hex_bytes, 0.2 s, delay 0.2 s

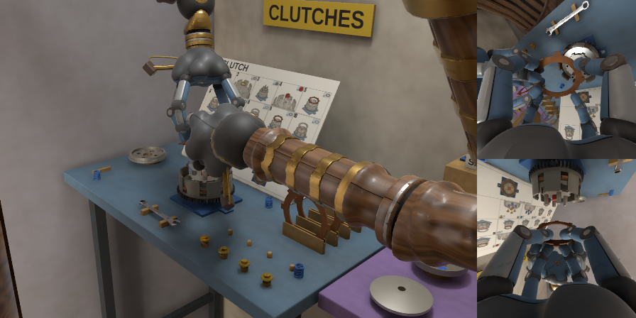R -52 315 904, -21 33 92, -74 -67 7, 23, tips 0 -22 178, 22 0 179, 0 21 179, -22 0 179. L -64 316 953, 9 93 -36, -84 27 47, 97, tips 0 58 179, 59 0 179, 0 -59 179, -61 0 179. Base. Camera 1307, 0 36 93, 100 -1 0

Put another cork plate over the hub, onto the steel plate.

7FE807785800800800E18800800800800800800800800800800800800800800800800800800941800800800800800800800800800800800800800800800
